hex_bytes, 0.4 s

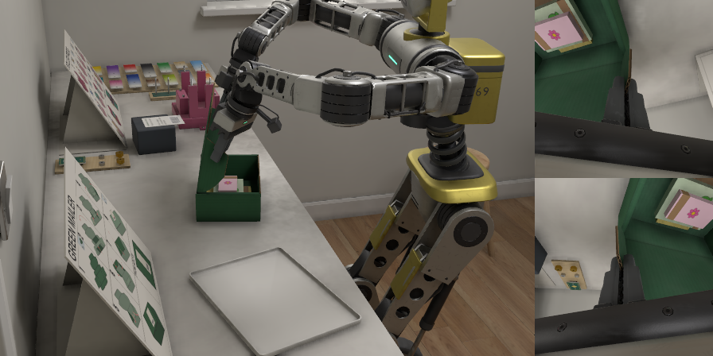R -112 618 1692, -39 91 -15, 52 9 -85, 2. L -103 619 1448, -40 91 11, -44 -9 -89, 2. Base. Camera 792, 1 42 91, 100 -1 0

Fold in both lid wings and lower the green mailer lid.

84C8A680F946726B48FEF84B7598106C17224CFFFF800800800
